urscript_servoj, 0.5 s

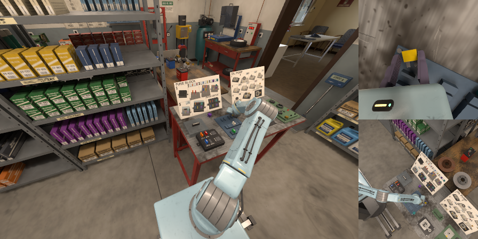R joints 62 65 24 70 -73 25 -131, 539 -582 903, 33 -48 -81, -82 -58 1, 36. Torso joints 590. Base. Camera 16 154 1582, 67 -27 -69, -38 -93 0
servoj([1.0779, 1.1381, 0.4177, 1.2225, -1.2817, 0.4354, -2.2902])
rq_move(127)
set_torso([0.590])
set_base([0.000, 0.000, 0.0000])

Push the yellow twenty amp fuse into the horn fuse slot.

servoj([1.0767, 1.1412, 0.4153, 1.2201, -1.2829, 0.4372, -2.2902])
rq_move(255)
